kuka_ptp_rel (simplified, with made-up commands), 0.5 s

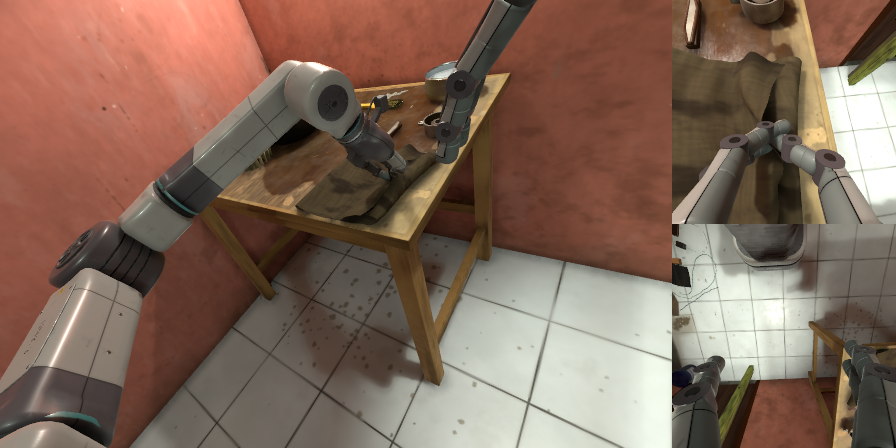R joints 157 10 -83 88 128 -103 -5, 561 69 252, 0 0 -100, 0 100 0, 126, tips 0 -75 146, 12 74 147, -12 74 147. L joints 114 63 -70 90 -101 76 -74, 783 341 46, 49 -8 -87, -17 -99 -1, 0, tips 0 -6 142, 12 -1 146, -12 -20 145. Torso joints 18. Camera 349 60 374, 51 60 -62, 54 -78 -31

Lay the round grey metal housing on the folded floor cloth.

L: PTP_REL {A1 -0.69, A2 -0.43, A3 -0.30, A4 1.22, A5 -0.88, A6 -0.58, A7 1.73}
